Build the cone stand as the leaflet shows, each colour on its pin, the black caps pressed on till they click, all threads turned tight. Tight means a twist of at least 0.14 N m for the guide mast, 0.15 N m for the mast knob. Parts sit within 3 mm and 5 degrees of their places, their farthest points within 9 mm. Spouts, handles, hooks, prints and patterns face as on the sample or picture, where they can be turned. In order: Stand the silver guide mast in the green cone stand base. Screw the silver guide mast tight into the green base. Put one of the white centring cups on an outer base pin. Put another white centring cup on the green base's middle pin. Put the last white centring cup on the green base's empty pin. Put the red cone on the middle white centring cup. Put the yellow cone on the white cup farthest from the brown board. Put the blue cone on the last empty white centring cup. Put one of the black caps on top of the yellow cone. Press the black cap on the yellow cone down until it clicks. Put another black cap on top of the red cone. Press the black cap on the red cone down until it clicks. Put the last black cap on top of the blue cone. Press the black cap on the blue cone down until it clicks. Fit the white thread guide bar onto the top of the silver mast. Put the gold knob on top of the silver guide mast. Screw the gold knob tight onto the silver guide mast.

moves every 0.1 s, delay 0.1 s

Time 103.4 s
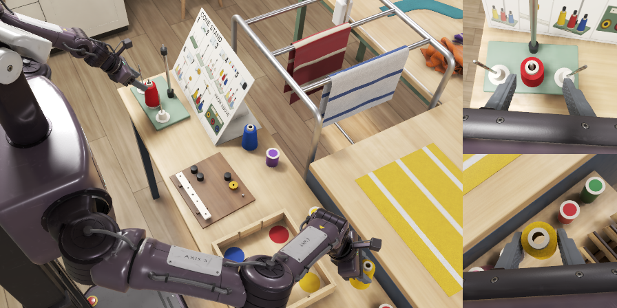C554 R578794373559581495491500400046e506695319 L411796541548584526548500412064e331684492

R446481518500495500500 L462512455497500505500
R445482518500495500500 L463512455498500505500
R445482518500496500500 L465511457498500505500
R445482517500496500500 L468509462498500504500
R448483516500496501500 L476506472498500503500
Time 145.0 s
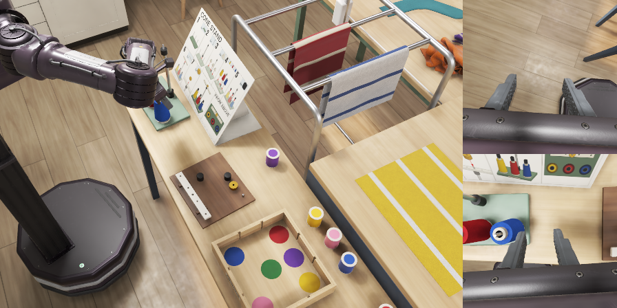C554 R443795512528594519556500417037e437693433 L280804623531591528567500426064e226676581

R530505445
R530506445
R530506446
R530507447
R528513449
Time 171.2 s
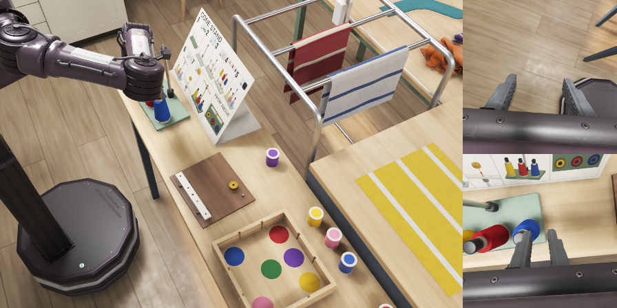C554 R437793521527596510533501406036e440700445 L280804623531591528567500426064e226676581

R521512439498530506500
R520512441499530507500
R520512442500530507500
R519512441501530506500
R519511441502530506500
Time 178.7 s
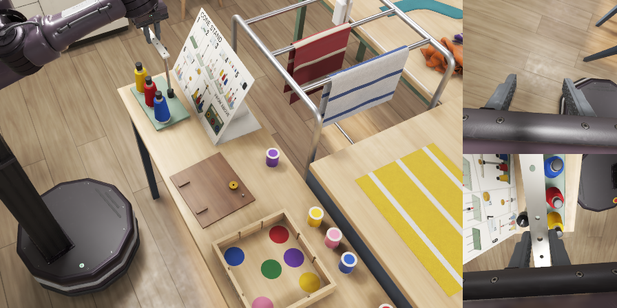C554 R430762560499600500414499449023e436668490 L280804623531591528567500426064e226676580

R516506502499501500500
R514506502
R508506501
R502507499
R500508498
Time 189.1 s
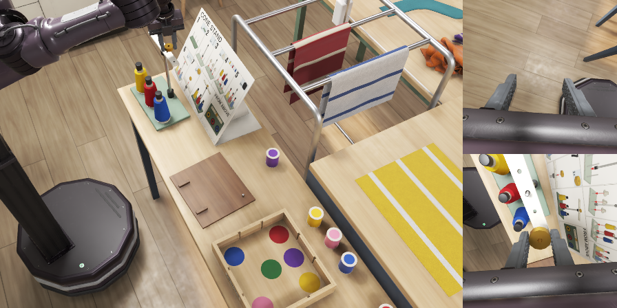C554 R440761554500600500593500538029e438667485 L280804623531591528567500426064e226676580

R495498507501492500500
R499499500
hold
hold
hold
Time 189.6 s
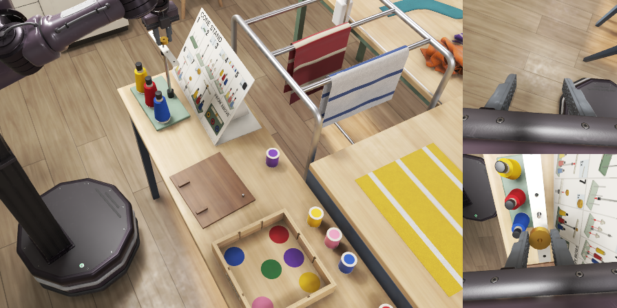C554 R438761557501600500588499548029e437666487 L281804623531591528567500426064e226676580

hold
R498501503
R496503507
R494504509499500500500
R494504508
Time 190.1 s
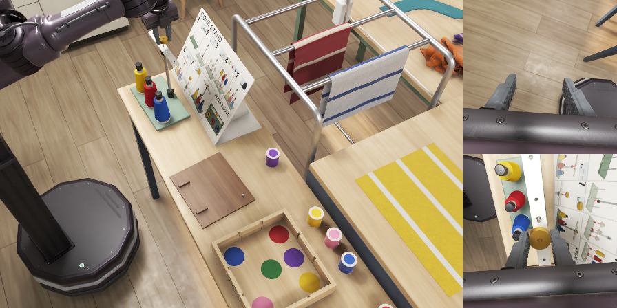C554 R437762560501600500588499547029e436667491 L280804623531591528567500426064e226676580

R497505504
R499506500
R501507498
R501508497
R500507498
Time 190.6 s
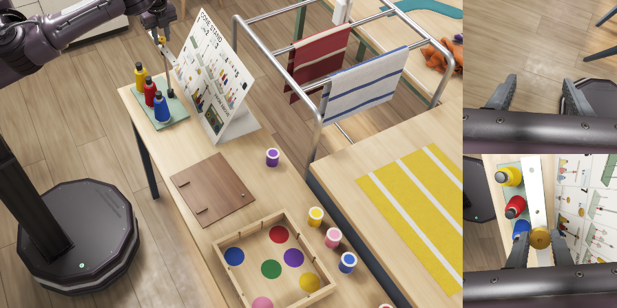C554 R436766562501600499588500547029e436669493 L280804623531591528567500426064e226676580

R499506499
R499503499
hold
R500500499
hold
R500500499501504500500
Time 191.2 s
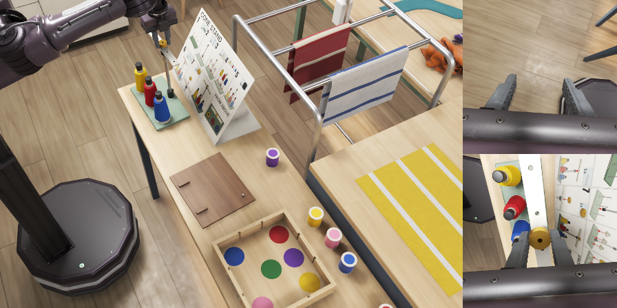C554 R436768562501600499588500547029e436670493 L280804623531591528567500426064e226676581

R500500499501524500500
R500500499500545500500
R500500499500553500500
R500500499500555500500e500503502
R500500499500556500500e499499502
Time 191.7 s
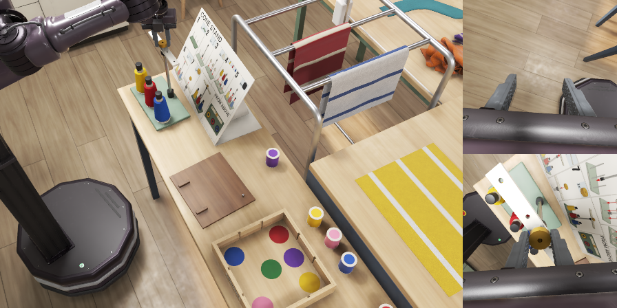C554 R436768562500600499599500483029e437674492 L280804623531591528567500426064e226676581

R500500499500556500500e499499502
R500500499500556500500e499501503
R500500499500555500500e499500502
R500500499500555500500e500502501
R500500499500556500500e500501501
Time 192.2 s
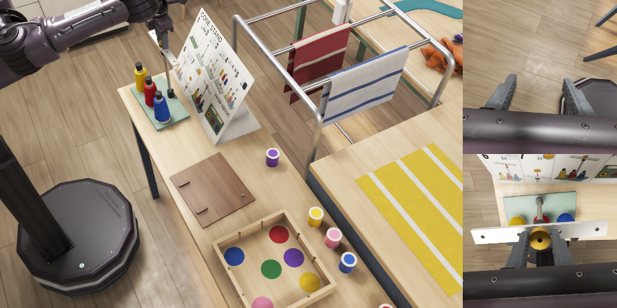C554 R436768562499600499533500406029e437674492 L280804623531591528567500426064e226676580

R500500499500556500500e500502501
R500500499500555499500e499500502
R500500499500555500500e500502501
R500500499500556500500e499499502
R500500499500556500500
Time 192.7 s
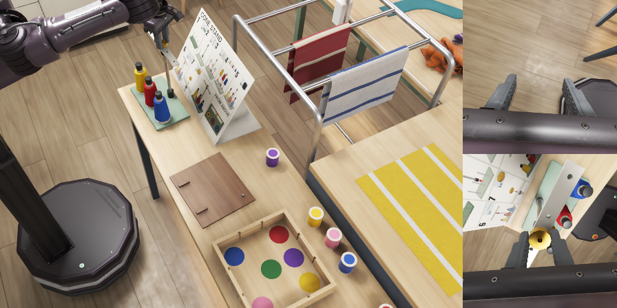C554 R436768562499600500434500425029e437674492 L280804623531591528567500426064e226676581

R500500499500556500500e499501503
R500500499500556500500e499499502
R500500499500556500500e499499502
R500500499500556500500
R500500499500555500500e499500503
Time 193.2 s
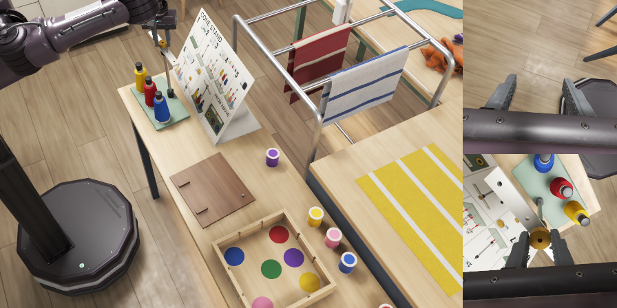C554 R436768562500600500402500522029e437675491 L280804623531591528567500426064e226676580

R500501499500555500500
R500501499500552500500
R500500499500532500500
R500500499500511500500e499500502
hold
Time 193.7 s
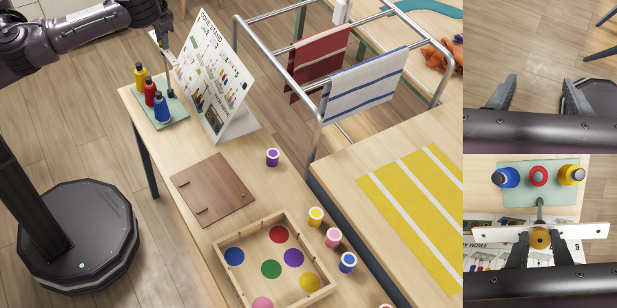C554 R436768562500600500448500586029e438677491 L280804623531591528567500426064e226676581

hold
R500501499500500500510
hold
hold
hold
hold
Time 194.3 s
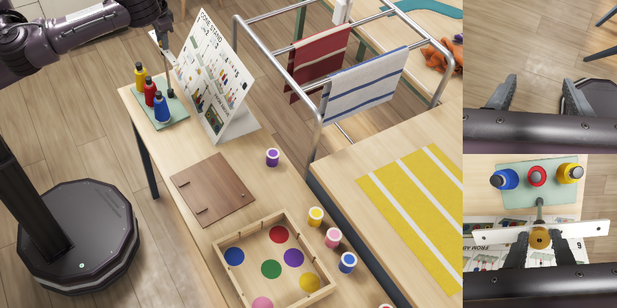C554 R436768562500600500449500586039e438677492 L280804623531591528567500426064e226676580

hold
R500499497500496500500
R500498497500476500500
R499498498500455500500
R499499499500446500500e496488504
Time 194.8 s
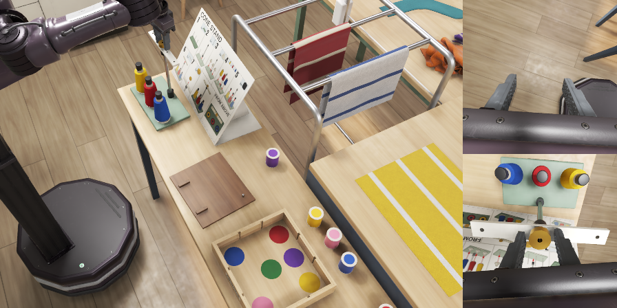C554 R436768562500600500422500563039e437675492 L280804623531591528567500426064e226676580

R500500499500445500500
R500499499500445500500e495486504
R500499498500445500500
R500499498500445500500
R500499498500444500500e493486506
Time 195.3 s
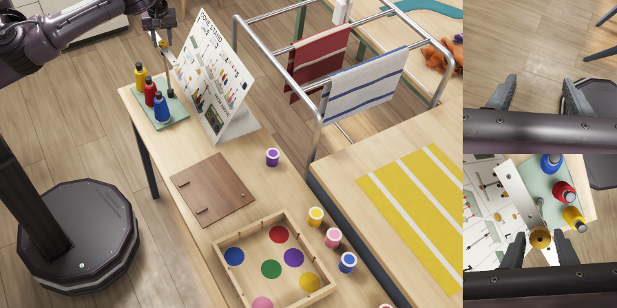C554 R436768562500600500407500464039e435668494 L280804623531591528567500426064e226676581

R500499498501444500500e495491504
R500499499501445500500
R500500498500445500500e499501503
R500499498500445500500e501504502
R500500498500445500500
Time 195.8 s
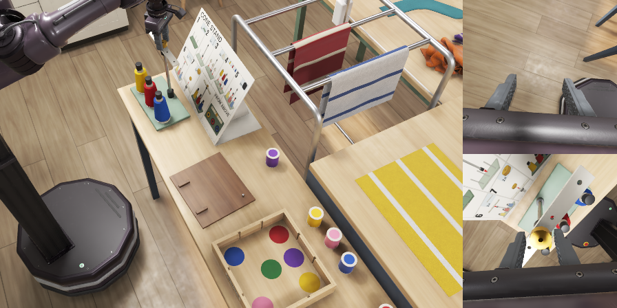C554 R436768562500600500486500401039e434665494 L280804623531591528567500426064e226676580

R500499499500445500500e499501502
R499499499500444500500
R499500498500444500500e500502501
R500499498501445500500e501502501
R500500498500445500500e500501501
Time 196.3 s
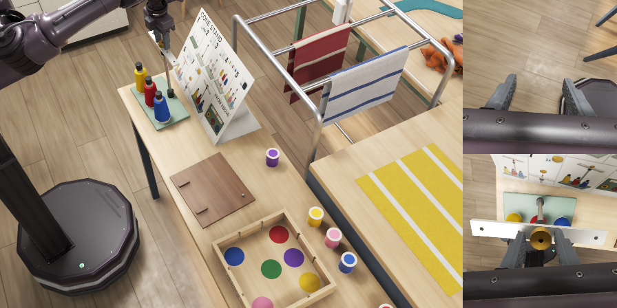C554 R436768562500600500579500439039e434665494 L280804623531591528567500426064e226676580

R500499499500444500500e500502502
R500499499500445500500
R500499498500445500500e499499502
R499500498500444500500e500502501
R500500498500445501500e500502501
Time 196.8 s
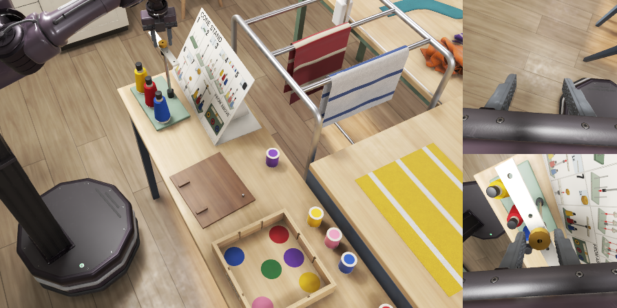C554 R436768562500600500592500539039e433665494 L280804623531591528567500426064e226676581

R500499499500445501500e500502501
R500499499500445500500
R500500498501448500479
R500499498500468500500
R500499498500489500500
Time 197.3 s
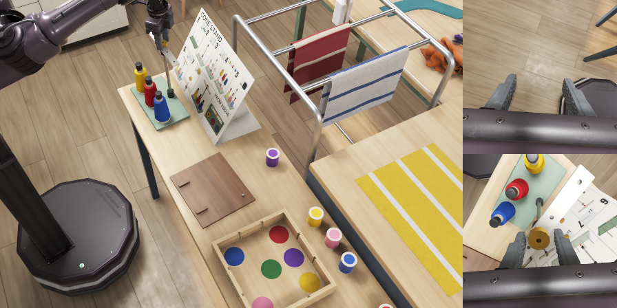C554 R436768562500600500526500597039e432662495 L280804623531591528567500426064e226676580

hold
hold
hold
R500500499500504500500
R500500499500524500500
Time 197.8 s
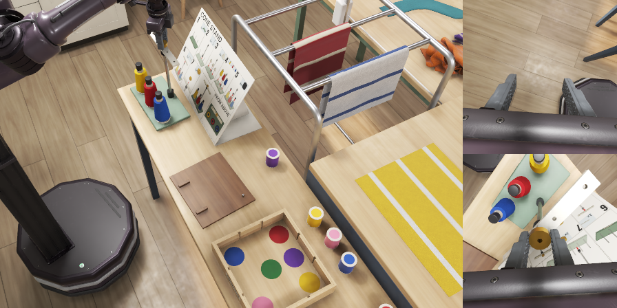C554 R436768562500600499527501596029e432662495 L280804623531591528567500426064e226676580

R500500499500545500500
R500500499500554500500
R500500499500555500500
R500500499500555500500
R500500499500556500500
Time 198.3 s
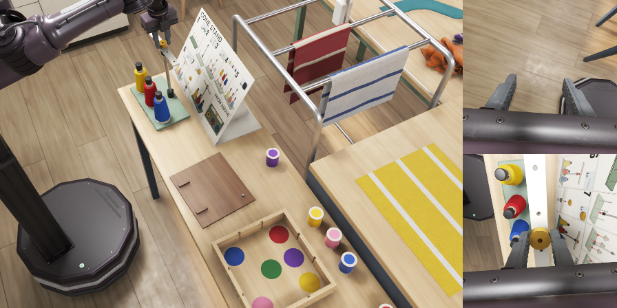C554 R436768562500600500594500534029e436670493 L280804623531591528567500426064e226676580

R500500499500556500500
R500500499500555500500e503510499
R500500499500555500500e501506501
R500500499500555500500e500502501
R500500499500555500500e499501503
